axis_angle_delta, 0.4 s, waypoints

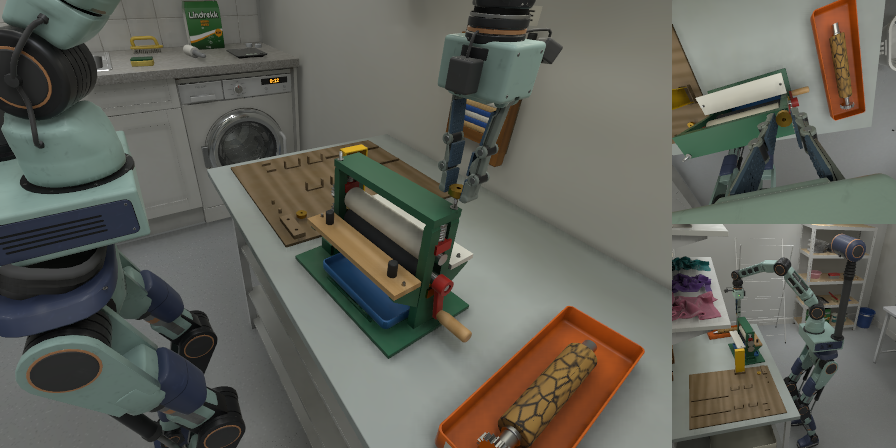R 501 -320 281, 0 1 -100, 9 -100 -1, 25. Base. Camera 121 -639 519, 41 72 -56, 88 -48 1

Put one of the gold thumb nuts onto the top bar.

position: 0.0 0.0 -0.6; gripper: 1.7
base: 0.0 0.0 0.0
